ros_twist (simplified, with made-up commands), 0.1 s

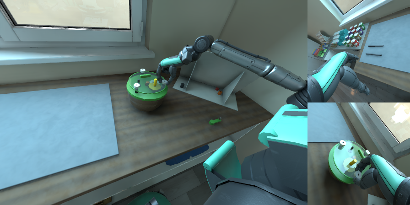R 487 -373 155, 2 1 -100, 91 42 2, 19, tips 15 28 124, 23 61 124, 6 62 125, -10 40 65, -21 39 58. L 389 428 212, 0 0 -100, -86 -51 0, 96, tips 15 12 123, 21 -106 124, 4 -106 125, -13 -107 122, -28 -104 102. Base. Head -35 35. Camera 161 -50 450, 54 -47 -70, -56 -82 12

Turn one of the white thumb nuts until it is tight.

right_twist: {linear: {x: 0.011, y: -0.001, z: -0.002}, angular: {x: -0.01, y: 0.01, z: -1.78}}
right_gripper: {position: 0.002}
right_thumb: {thumb_x: 0.000, thumb_y: 0.000, thumb_z: 0.000}
right_index: {index_x: 0.000, index_y: 0.000, index_z: 0.000}
right_middle: {middle_x: 0.005, middle_y: -0.010, middle_z: 0.000}
right_ring: {ring_x: 0.000, ring_y: 0.006, ring_z: -0.016}
right_little: {little_x: 0.000, little_y: 0.000, little_z: 0.000}
left_twist: {linear: {x: 0.000, y: 0.000, z: 0.000}, angular: {x: 0.00, y: 0.00, z: 0.00}}
left_gripper: {position: 0.096}
left_thumb: {thumb_x: 0.000, thumb_y: 0.000, thumb_z: 0.000}
left_index: {index_x: 0.000, index_y: 0.000, index_z: 0.000}
left_middle: {middle_x: 0.000, middle_y: 0.000, middle_z: 0.000}
left_ring: {ring_x: 0.000, ring_y: 0.000, ring_z: 0.000}
left_little: {little_x: 0.000, little_y: 0.000, little_z: 0.000}
cmd_vel: {linear: {x: 0.000, y: 0.000}, angular: {z: 0.00}}
head: {pan: 0.00, tilt: 0.00}
